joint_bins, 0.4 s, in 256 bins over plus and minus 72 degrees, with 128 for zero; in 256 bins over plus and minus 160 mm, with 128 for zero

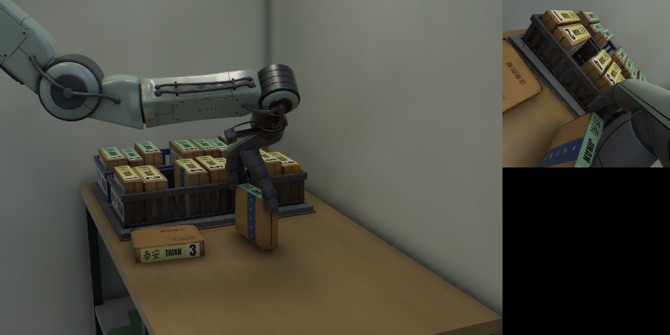R joints 21 39 55 39 -98 -110, 686 -103 101, 18 1 -98, 1 100 1, 115, tips 19 -14 146, 28 129 146, 5 128 149, -16 125 146. Torso joints 678. Base. Camera 68 -1221 521, 46 84 -27, 88 -48 -1

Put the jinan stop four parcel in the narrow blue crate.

124 126 155 131 113 147 241 128 128 128 128 128 128 128 128 128 128 128 128 128 128 128 128
